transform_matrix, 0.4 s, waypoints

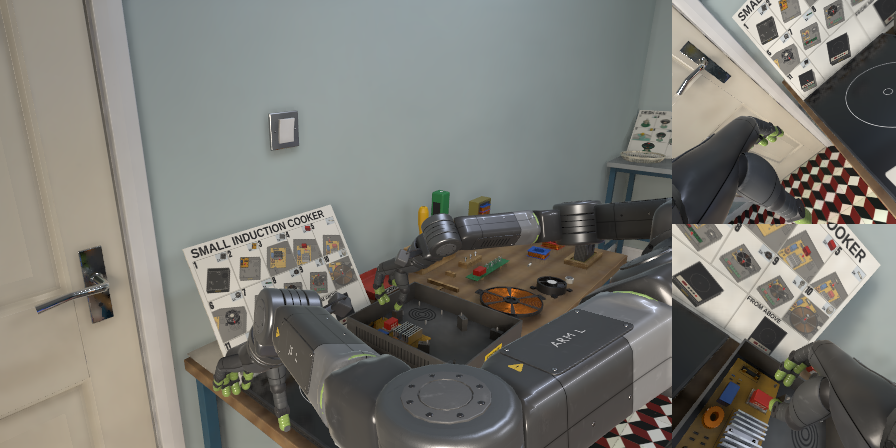R 612 25 86, 7 0 -100, 100 7 7, 24, tips 15 27 124, 24 66 125, 7 66 125, -10 41 63, -22 39 56. L 453 471 133, 0 0 -100, -100 -1 0, 96, tips 15 12 123, 21 -106 124, 4 -106 125, -13 -107 122, -28 -104 102. Base. Camera -103 781 627, 73 -61 -32, -64 -76 -2
right matrix: -0.072 0.995 0.065 0.612 0.997 0.072 0.002 0.025 -0.003 0.065 -0.998 0.086; gripper: 0.024; thumb: 0.015 0.027 0.124; index: 0.024 0.066 0.125; middle: 0.007 0.066 0.125; ring: -0.010 0.041 0.063; little: -0.022 0.039 0.056
left matrix: 0.008 -1.000 0.004 0.453 -1.000 -0.008 0.000 0.471 0.000 -0.004 -1.000 0.133; gripper: 0.096; thumb: 0.015 0.012 0.123; index: 0.021 -0.106 0.124; middle: 0.004 -0.106 0.125; ring: -0.013 -0.107 0.122; little: -0.028 -0.104 0.102
base: 0.000 0.000 0.000

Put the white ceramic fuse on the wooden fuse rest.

right matrix: -0.072 0.995 0.065 0.611 0.997 0.072 0.002 0.023 -0.003 0.065 -0.998 0.094; index: 0.023 0.067 0.125; ring: -0.010 0.041 0.066; little: -0.021 0.039 0.059
left matrix: 0.008 -1.000 0.005 0.453 -1.000 -0.008 -0.001 0.470 0.001 -0.005 -1.000 0.133
